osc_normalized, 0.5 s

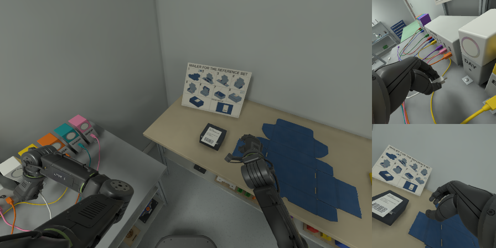R 466 -231 1015, 52 2 -85, 76 -48 45, 21, tips 13 22 104, 20 56 106, 5 57 105, -8 34 56, -18 33 50. L 312 583 921, 12 23 -97, 84 -54 -2, 7, tips 14 -29 104, 19 -49 106, 6 -50 104, -8 -36 47, -18 -35 43. Base. Head 0 48. Camera 132 0 1513, 67 0 -74, 0 -100 0

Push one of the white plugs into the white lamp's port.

[0.000, 0.000, 0.000, 0.000, 0.000, 0.000, 0.47, 0.000, 0.000, 0.000, 0.000, 0.000, 0.000, 0.000, 0.000, 0.000, 0.000, 0.000, 0.000, 0.000, 0.000, 0.000, 0.006, -0.003, -0.001, -0.002, -0.001, 0.011, 1.00, -0.007, 0.044, 0.025, 0.004, -0.025, 0.009, 0.002, -0.022, 0.017, 0.000, 0.000, 0.000, 0.000, 0.000, 0.000, 0.000, 0.000, 0.000, 0.000, 0.000]
